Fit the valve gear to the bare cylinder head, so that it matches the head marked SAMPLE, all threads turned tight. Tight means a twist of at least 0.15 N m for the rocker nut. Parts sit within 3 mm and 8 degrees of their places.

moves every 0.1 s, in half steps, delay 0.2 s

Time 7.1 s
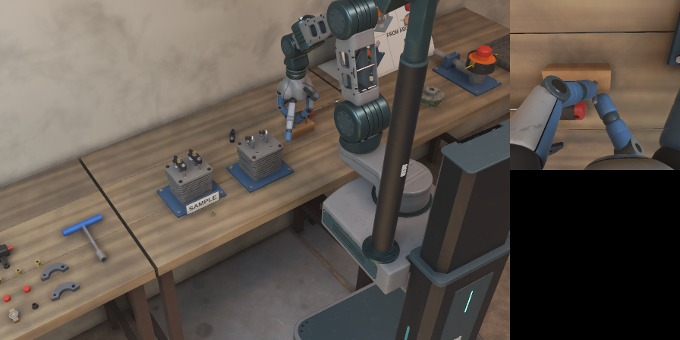C541 R526783633500600500402500520002t500490659i624500638m500511659r376500638e557673585

R500498500t500508495i493500506m500487492r507500506
R500482500t500508496i493500505m500488493r507500505
R500462500i493500505r507500505
R497436493500498500500i493500505r507500505
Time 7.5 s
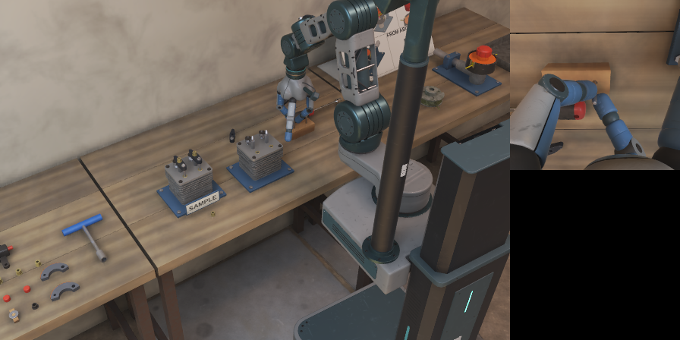C541 R526783633500600500402500520001t500490657i619500642m500510657r381500642e557673585

R493416486500494500500i493500505r507500505
R479412464500486500500i493500505r507500505
R467420441498476499500i493500504r507500504
R461426430498470499500i493500504r507500504
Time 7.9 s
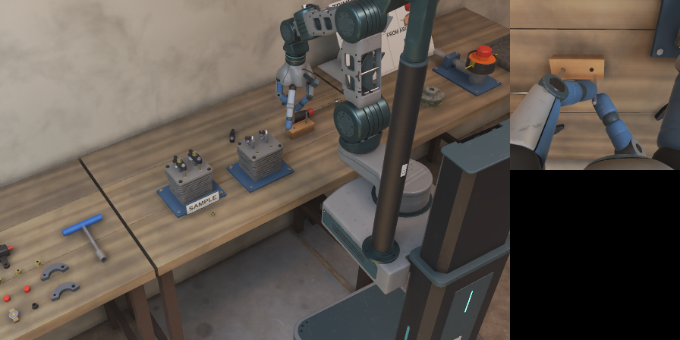C541 R525768631500600501402499517001t500490657i611500648m500510657r389500648e561671578

R459428429498470499500i492500504r508500504
R457428428498470499500
R457430425498470499500i495500503r505500503e506502456
R456438419498470499500
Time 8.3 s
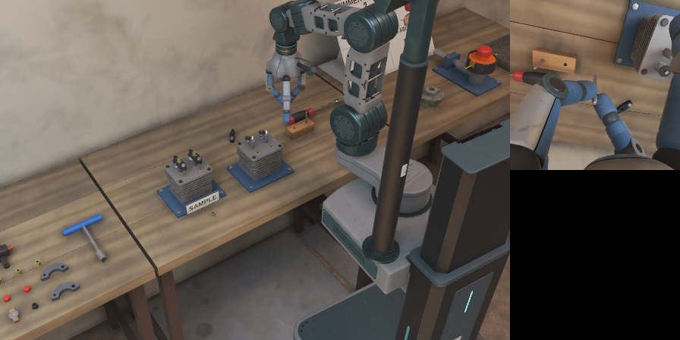C541 R517752616500600501400500497001t500490657i602500653m500510657r398500653e565670566

R454448415498470499500
R449464412498468499500
R448484409500466500500
R450516413499464502500
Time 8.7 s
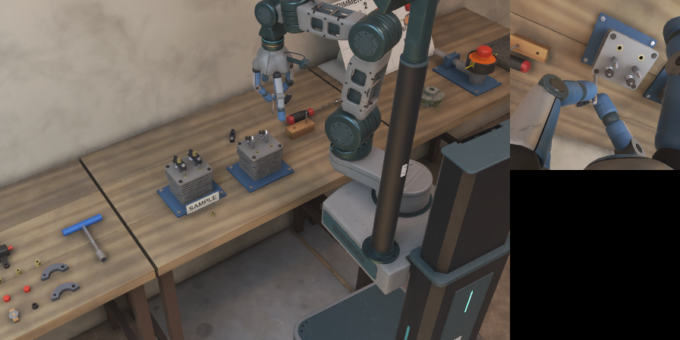C541 R508740599500600501403500475001t500490657i599500655m500510657r401500655e566671558

R458544426497464501500
R476566457498470499500
R491576484500476500500
R500564500499486502500
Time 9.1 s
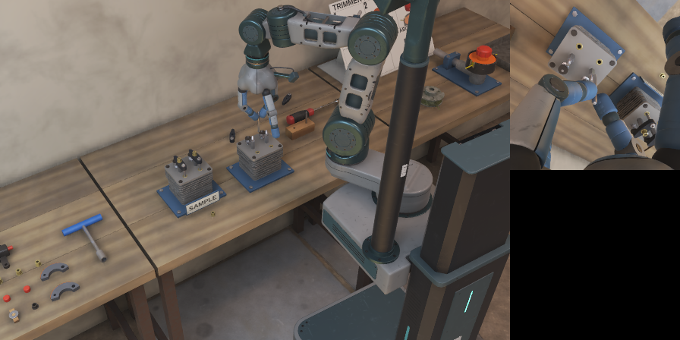C541 R498745582500600500413501451001t500490657i598500655m500510657r402500655e565671555

R502544501499494502500
R502522501
hold
hold
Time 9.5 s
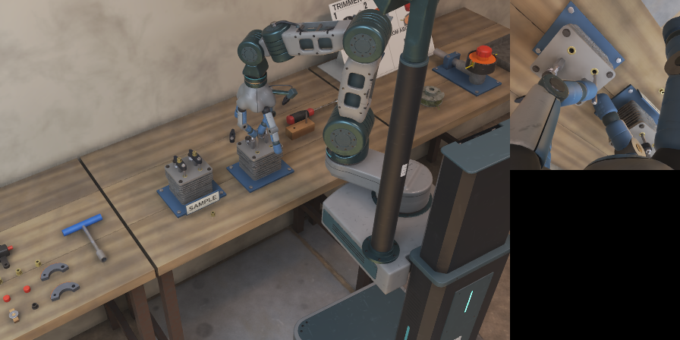C541 R498757582500600500417500444001t500490657i598500655m500510657r402500655e562670556

hold
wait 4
R499498502
hold
hold
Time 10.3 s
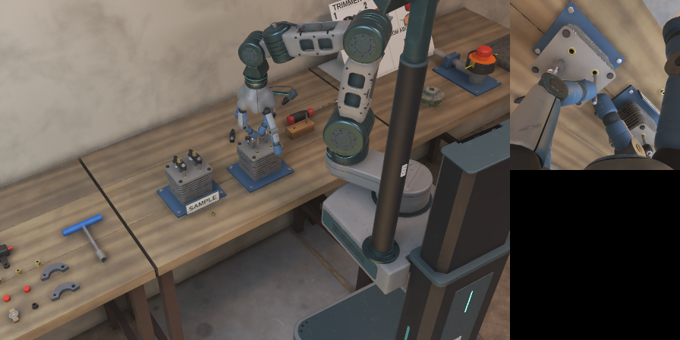C541 R498757582500600500417500444001t500490657i598500655m500510657r402500655e562670556

hold
R503508499
R503514499
R500516500
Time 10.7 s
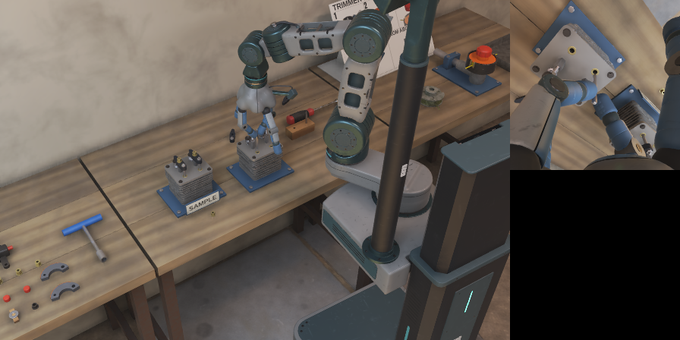C541 R498757582500600500417500444001t500490657i598500655m500510657r402500655e562670557

R500518500
R500520500
R500524500
R500530500
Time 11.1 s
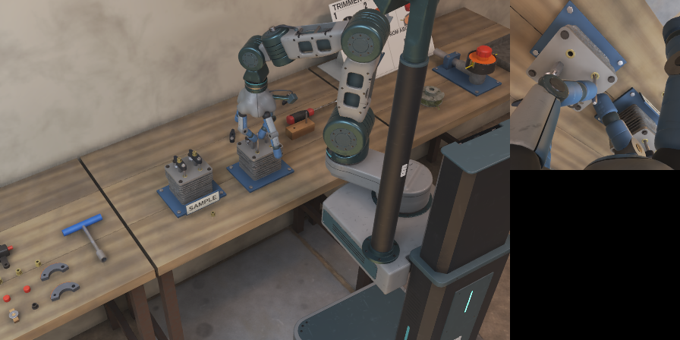C541 R498761582500600500417500444001t500490657i598500655m500510657r402500655e561670557

R501536498
R500532500
R500524500
R502512501
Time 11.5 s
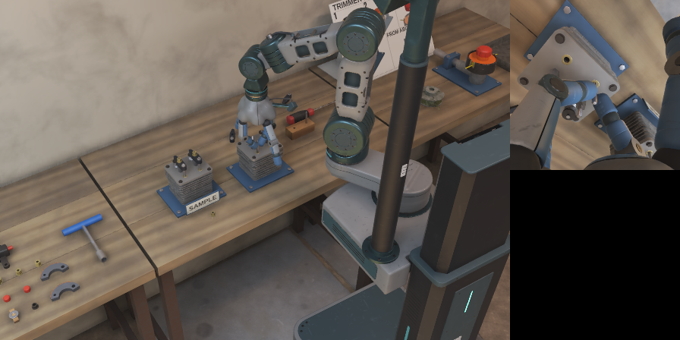C541 R498768582500600500417500444001t500490657i598500655m500510657r402500655e558670558

hold
R500500500
hold
Rt500505497i499500500m500491495r501500500
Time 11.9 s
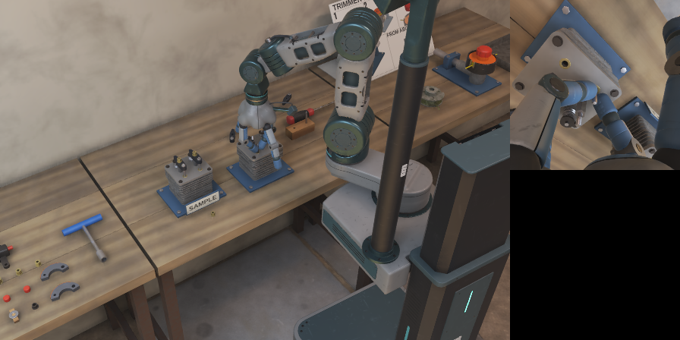C541 R498770582500600500417500444001t500490657i598500655m500510657r402500655e557670559

Rt500502499m500497498
R500498500t500499500i501500500m500501500r499500500
Rt500497500i501500500m500503500r499500500
R500498500t500495500m500505500
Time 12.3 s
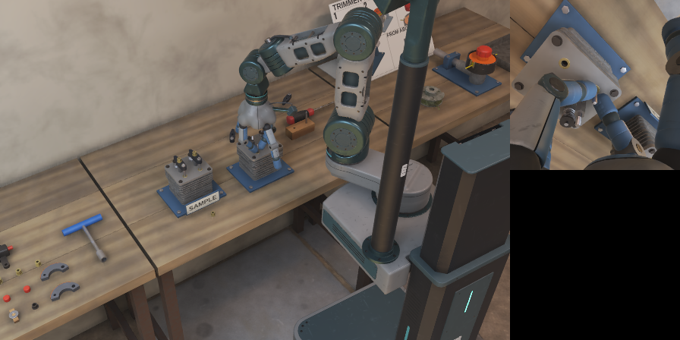C541 R498770582500600500417500444002t500489657i598500656m500510657r402500656e557670559

Rt500495500i512500493m500505500r488500493
Ri515500491r485500491
R500496500t500497500i517500489m500503500r481500487
R502482501i514500490r486500490
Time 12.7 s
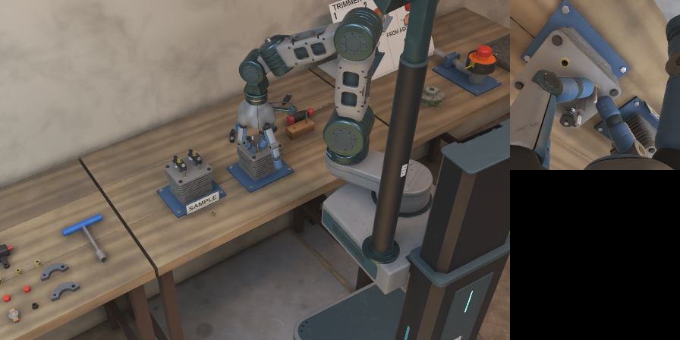C541 R498770582500600500417500444011t500485657i601500654m500515657r399500654e557670559

R502462501i511500492r490500492
R505436506i507500494m500501500r494500495
R510422517
R531442547
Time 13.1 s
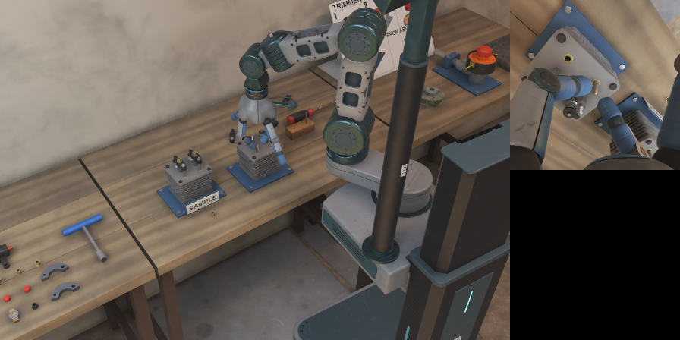C541 R498764582500600500417500444017t500482657i621500641m500518657r378500640e559670558

R550476575i501500499r499500499
R562502590498498499500
R564516592
R560526589e505498528
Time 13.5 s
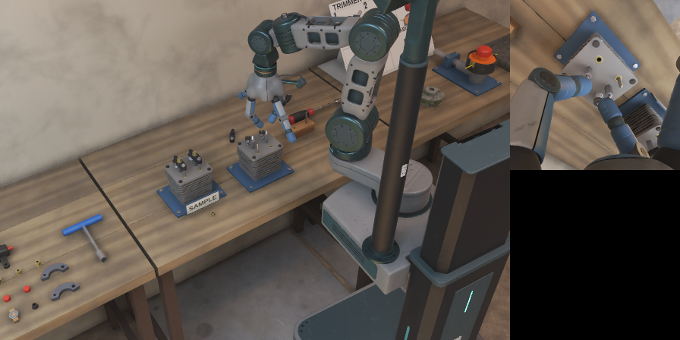C541 R505754593500600500417500444017t500482657i624500639m500518657r376500639e566671559

R559532588
R559534588
R559536588503498499500
R557538587
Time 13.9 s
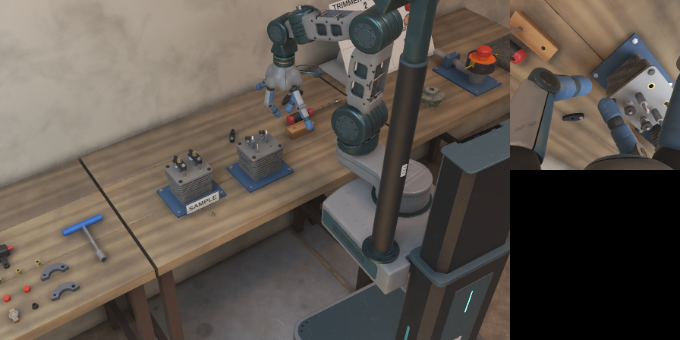C541 R518760612500600499418499443017t500482657i624500638m500518657r376500638e568670565

R556538584
R554538580
R550538573500500500500
R532538549
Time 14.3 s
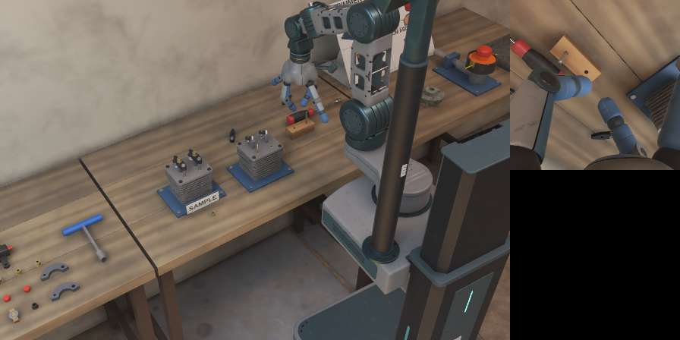C541 R530768631500600500419500442017t500482657i624500638m500518657r376500638e568670577

R516534523
R504520505
R500506500
R500500500
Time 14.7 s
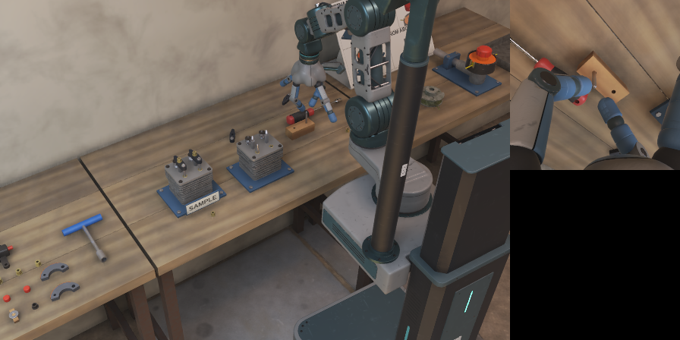C541 R536776639500600499419499442017t500482657i624500638m500518657r376500638e567672587

hold
R500502500
R500514500t500503499i499500500m500495498r501500500
R498526499t500502500i500500499m500498500r500500499
R498530499t500502499i499500500m500496498r501500500
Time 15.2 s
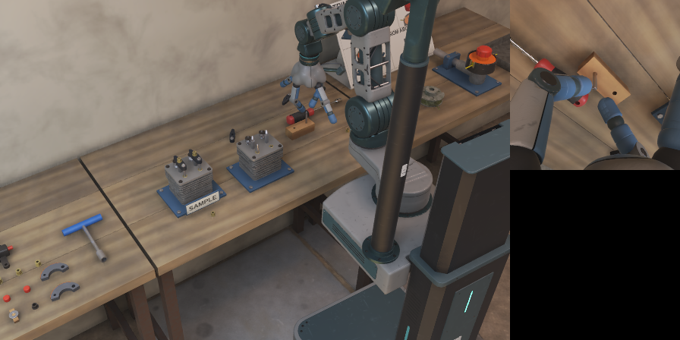C541 R536776640500600500419500442017t500482657i624500638m500518657r376500638e567672587

R500528500t500503501i501500499m500497501r499500499
R500518500t500503501m500497501
R500508500t500503501m500497501
R500502500t500505500m500496500
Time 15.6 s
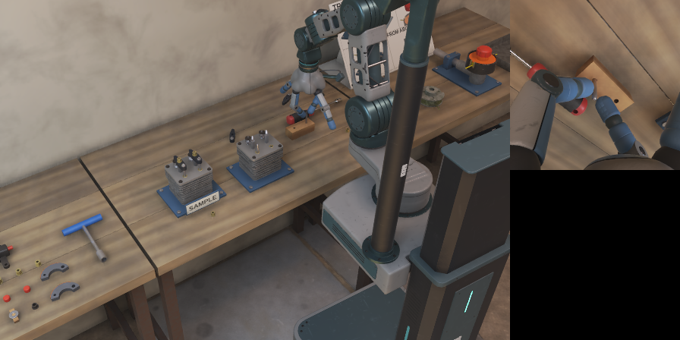C541 R536782639500600500419500442010t500485657i623500638m500514656r377500638e565673590

R500502500t500505500m500495500
Rm500497500
Rt500503498i500500501m500495497r500500501
Rt500505496i498500502m500490494r502500502
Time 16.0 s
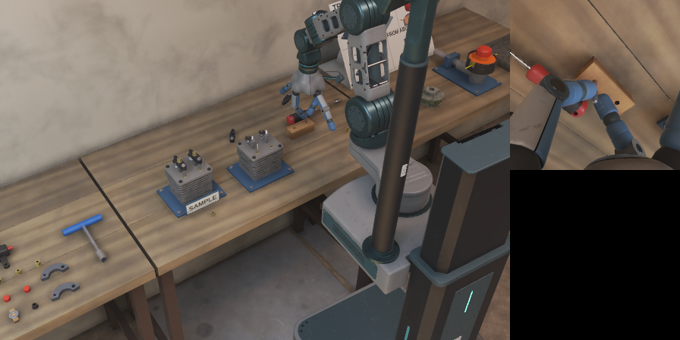C541 R536783640500600500419500442003t500489658i624500638m500511658r376500638e565673591

Rt500507495i493500506m500487492r507500506
R500498500
R500482500t500508496i493500505r507500505
R500462500i493500505r507500505
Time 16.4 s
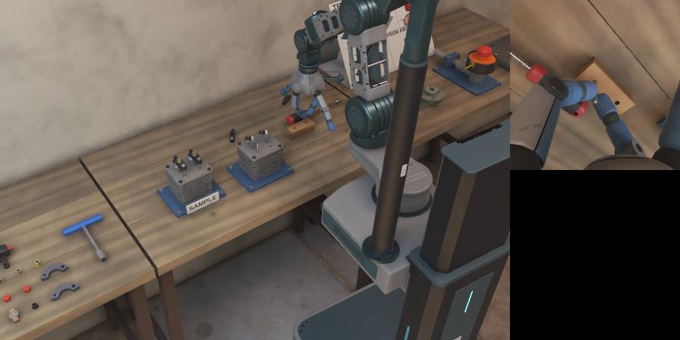C541 R536783640500600500419500442001t500490657i620500641m500510657r380500641e565673591

R499434494i493500505r507500505
R493416486i493500505r507500505
R479414464i493500505r507500505
R466420443i493500504r507500504
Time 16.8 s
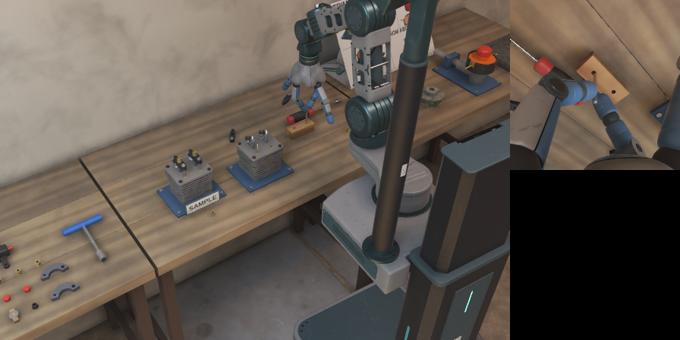C541 R536773639500600500419500442001t500490657i612500647m500510657r388500647e567672587

R460424431i493500504r507500504
R457426428i492500504r508500504
R458428426e505502443
R457432425498502499500i495500503r505500503
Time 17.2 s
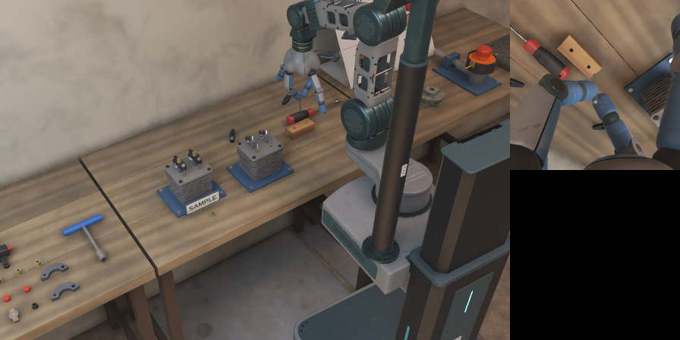C541 R529756627500600501419500442001t500490657i604500652m500510657r396500652e571670574

R455438421
R452448417
R449464412
R446482408
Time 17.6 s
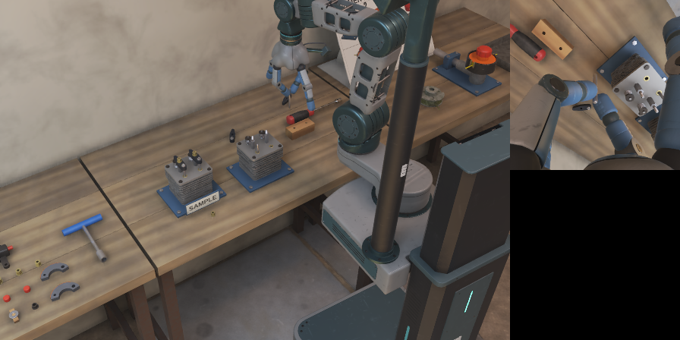C541 R521744613500600501418500443001t500490657i598500655m500510657r401500655e573671562

R450514413500502500500
R460544427
R476566457
R491574484497500501500
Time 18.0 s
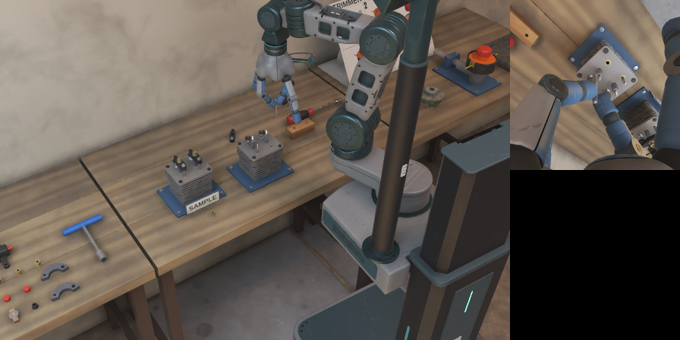C541 R510741592500600501417501444001t500490657i598500656m500510657r402500656e572672556

R499562497
R502544501
R502522501
hold
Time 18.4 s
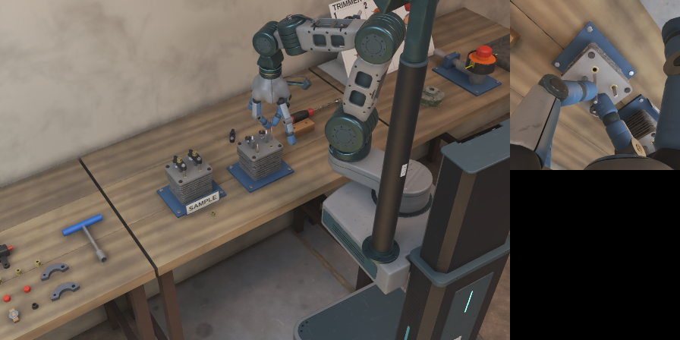C541 R507755588501600500417501444001t500490657i598500656m500510657r402500656e569671556

hold
hold
R498506499
R498512499
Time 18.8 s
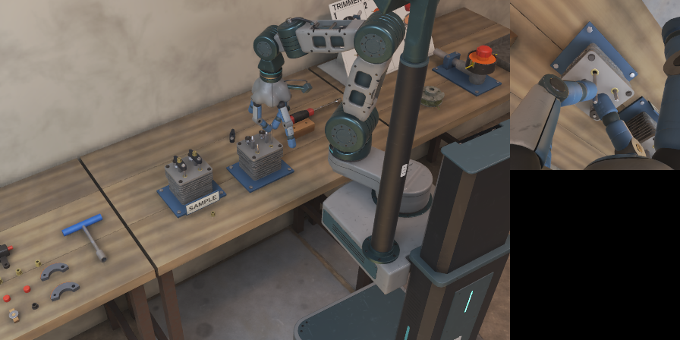C541 R508757589500600500417500444001t500490657i598500656m500510657r402500656e569671557

R498516499
R500516500
R502520501
R502524501
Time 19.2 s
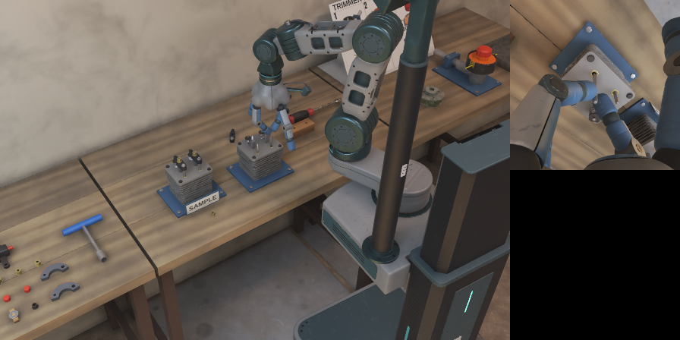C541 R507760588500600500417500444001t500490657i598500656m500510657r402500656e568671557

R502530501
R502536501
R500532500
R500524500
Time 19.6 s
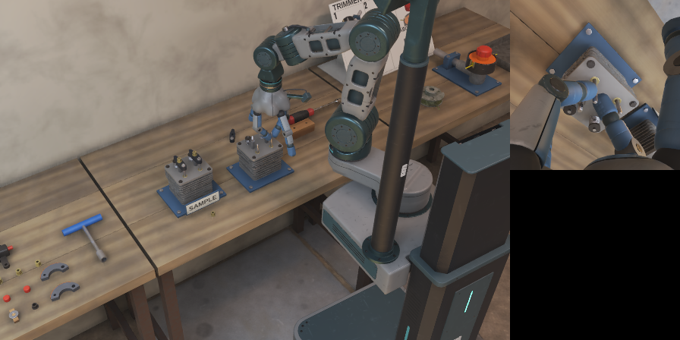C541 R507764588500600500417500444001t500490657i598500656m500510657r402500656e566671558

R500512500
hold
hold
hold
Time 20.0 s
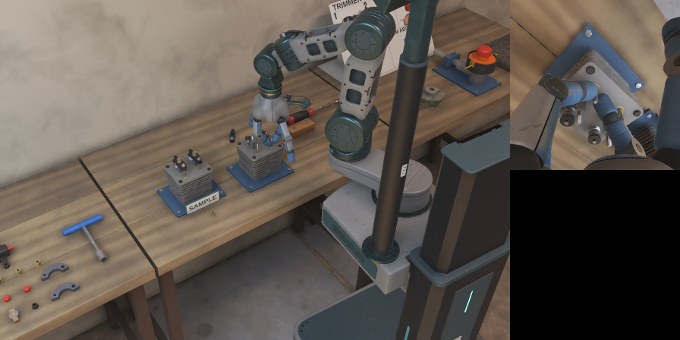C541 R507770589500600500417500444001t500490657i598500656m500510657r402500656e564670559

Rt500504499m500494497
R500496500t500499500m500499500
R500484500t500498500m500502500
R500472500t500496499m500504499
R500456500t500495499i508500496m500506499r492500496
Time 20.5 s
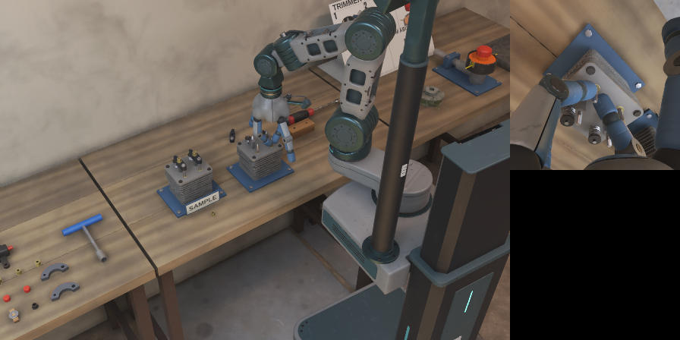C541 R507769589500600500417500444002t500489658i598500656m500511657r402500656e564670559

R500446500t500496500i515500491m500505500r485500491
R500452500i518500489r482500489
R500468500i514500490r486500490
R500484500i512500491r488500491
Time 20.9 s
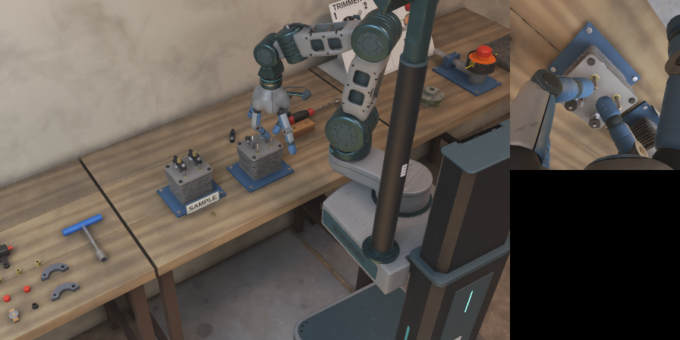C541 R507761589500600500417500444013t500484657i605500652m500516657r395500652e568671558

Ri508500493r492500493
hold
hold
Rt500496502i499500500m500504502r501500500
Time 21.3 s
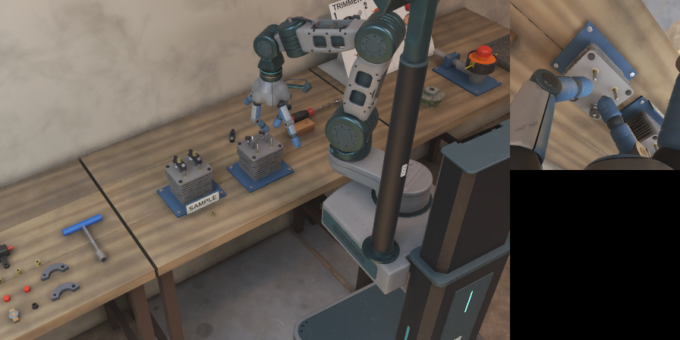C541 R507756588500600500417500444014t500483657i621500641m500517657r379500641e569671557

Rt500478507i493500506m500522507r507500506
Rt500456508i482500513m500549507r518500513
Rt500444502i475500516m500558502r525500516
Rt500450494i478500513m500555494r522500513
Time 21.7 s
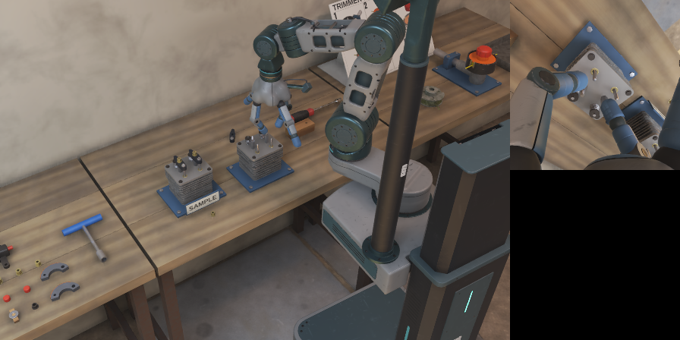C541 R507756588500600500417500444028t500476660i621500641m500523660r379500641e569671557

Rt500467492i486500507r514500507
hold
hold
Ri499500500r501500500
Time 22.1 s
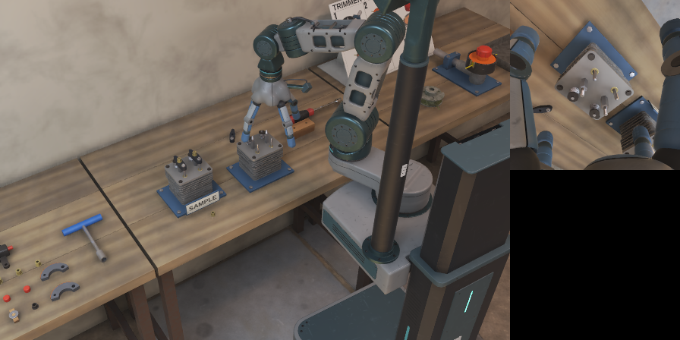C541 R507756588500600500417500444160t500410659i595500657m500590659r405500657e569671557

R497498505500504500500t500511500i488500500m500489499r512500500
R491496513500510500500
R484494523500516500500t500510499i489500499m500490499r511500499
R480492530500520500500t500509499i490500499m500490499r510500499
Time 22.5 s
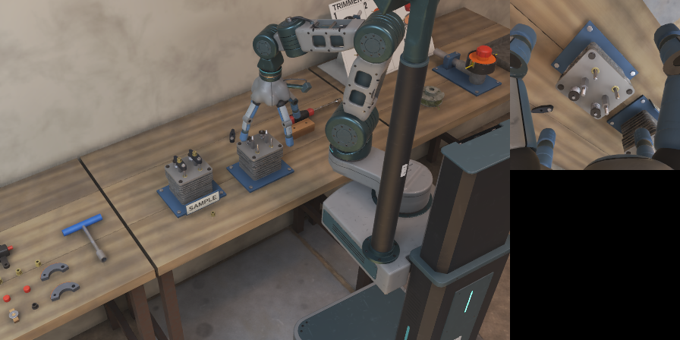C541 R507756589500600500416500445154t500414659i587500658m500587659r413500658e569671557

R475490536500526500500t500510500i489500500m500489500r511500500
R468488544502532501500t500511500i488500500m500489500r512500500
R465492549502536501500t500511500i488500500m500488500r512500500
R462500552500540500500t500511500i489500500m500489500r511500500
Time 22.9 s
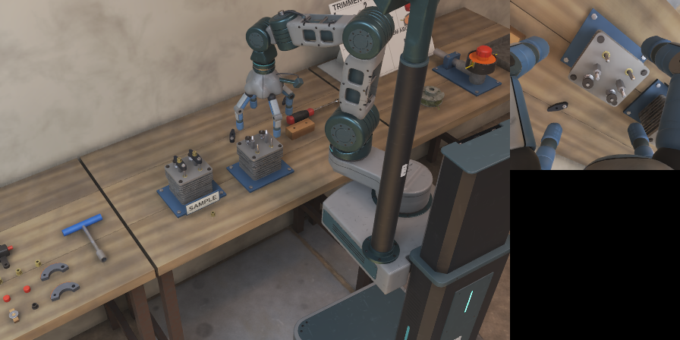C541 R502754596500600500408500460128t500427658i574500658m500574658r426500658e563670560

R461510553500544500500t500511500i488500500m500489500r512500500
R461518553502546501500t500511500i488500500m500489500r512500500
R464526550502544501500t500512500i488500500m500488500r512500500
R467532548502544501500t500512500i488500500m500488500r512500500
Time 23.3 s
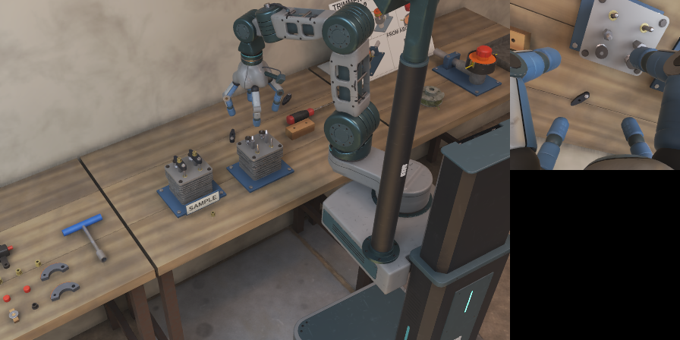C541 R495754606501600499401501486104t500439658i562500658m500562658r438500658e552671567

R470540545502544501500t500512500i488500500m500488500r512500500
R471548539502542501500t500513500i488500500m500488500r512500500
R474554535502540501500t500513500i487500500m500487500r513500500
R475556534502538501500t500513500i487500500m500487500r513500500
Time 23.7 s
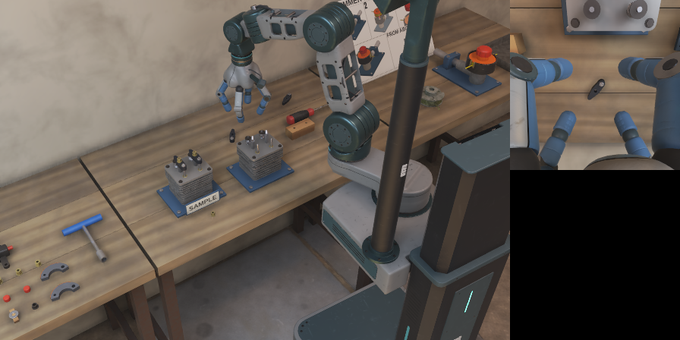C541 R487762617501600500403501523071t500456658i545500658m500546658r455500658e542674574

R478556533501538503500t500506500i489500500m500488500r511500500
R478554533501538503500t500504500i494500500m500494500r506500500
R479554531502538501500t500503499i497500499m500497499r502500499
R479552527502534501500t500506498i494500497m500494497r506500497
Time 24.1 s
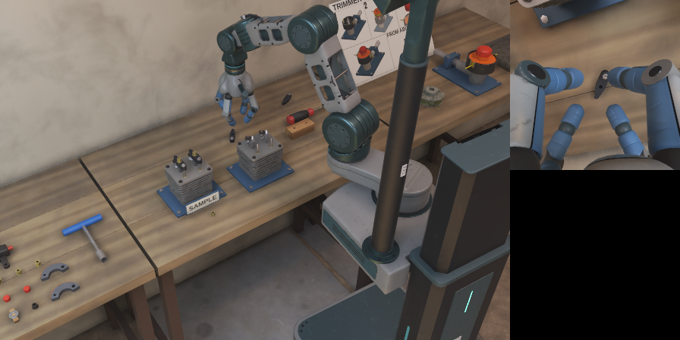C541 R482774624500600499413501550043t500469658i531500658m500531658r469500658e533679582

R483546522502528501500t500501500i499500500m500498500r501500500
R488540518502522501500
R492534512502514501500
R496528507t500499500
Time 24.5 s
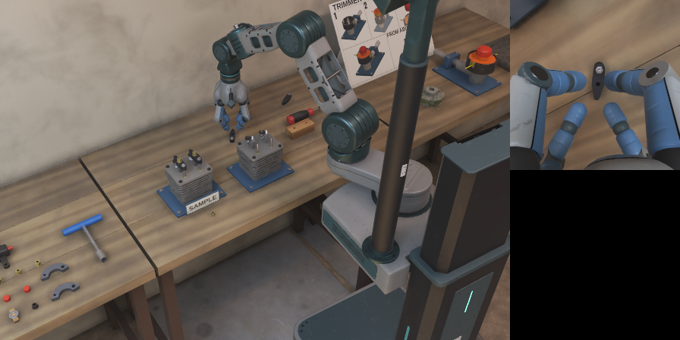C541 R478785630500600500427500569035t500473657i528500657m500528657r472500657e526685588

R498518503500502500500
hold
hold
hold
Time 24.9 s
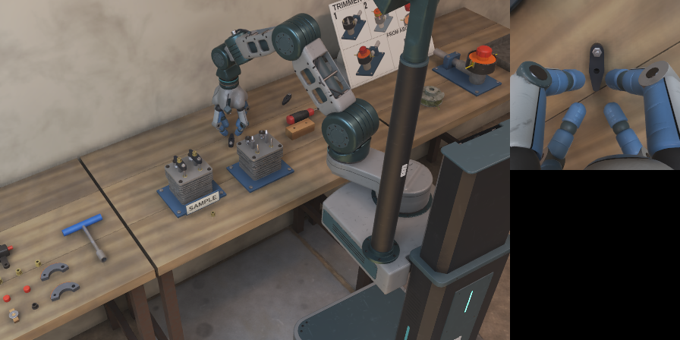C541 R477790631501600500431501572037t500472657i529500658m500528658r471500658e523689590

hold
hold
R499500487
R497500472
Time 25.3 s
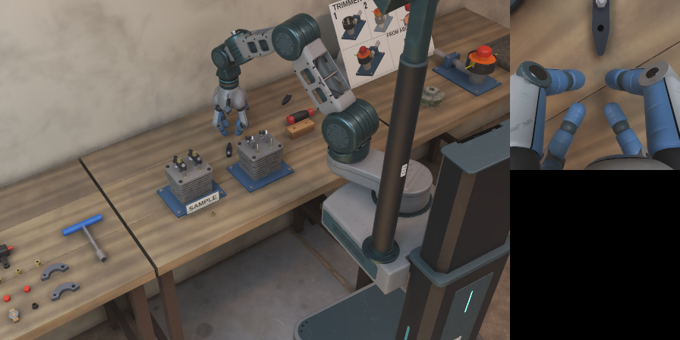C541 R477790631500600500431500572038t500472657i529500658m500528658r471500658e523689590

R495500453
R497500444
R495498451
R498498464
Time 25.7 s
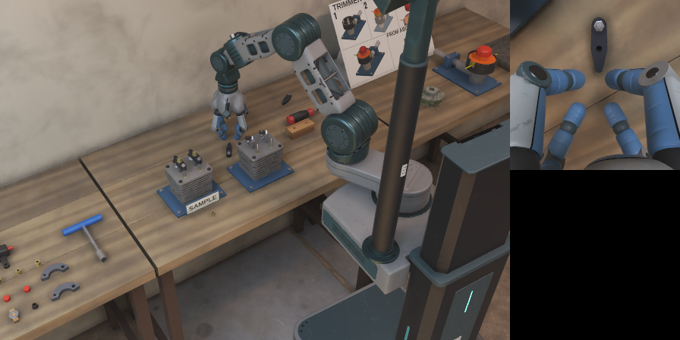C541 R476790624500600500431500572038t500472657i529500658m500528658r471500658e523687587

R500500483
hold
hold
R498500492500498500500
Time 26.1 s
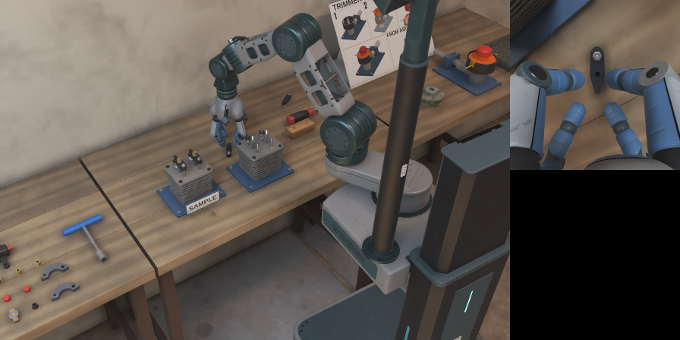C541 R476790618500600500431500572038t500472657i529500658m500528658r471500658e523685582

R496500481
R495498475500498500500
R497498479500498500500
hold
R501500496
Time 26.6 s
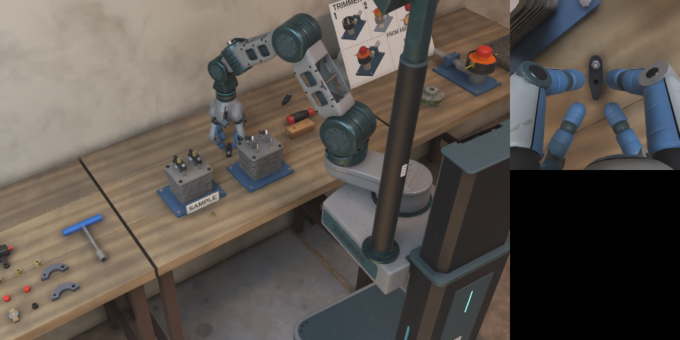C541 R475790615500600500430500571038t500472657i529500658m500528658r471500658e523684580

hold
R500500500
R500502500t500501499i498500499m500498499r502500499
R500512500t500501500i499500500m500499500r502500500
R500520500i499500500r501500500
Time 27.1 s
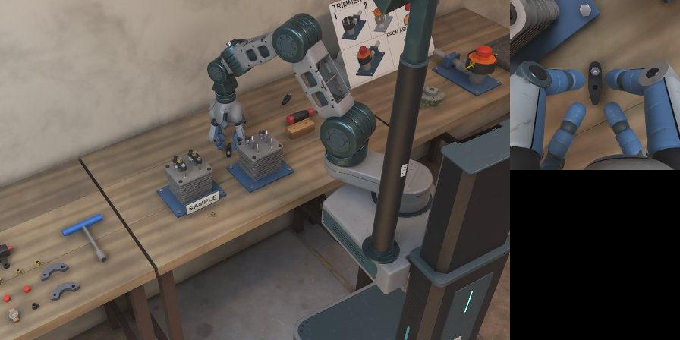C541 R475790613500600500430500571038t500472657i529500658m500528658r471500658e523683579

R500524500
R500522500t500504500i495500500m500495500r505500500
R500514500t500505500
R500506500t500505500i495500500m500495500r505500500
